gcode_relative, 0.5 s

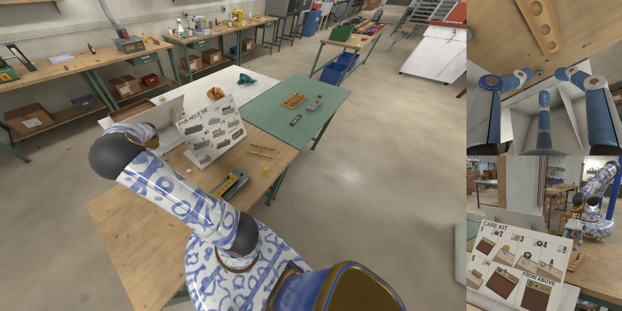R 632 -18 123, 31 0 -95, 83 48 27, 37, tips 0 -26 147, 23 13 147, -23 13 147. Base. Camera -8 94 760, 44 -48 -76, -74 -68 0

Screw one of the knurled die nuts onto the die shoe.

G91 G1 X72.6 Y-36.5 Z-48.9 A-2.0 B12.7 C21.5 S37.2
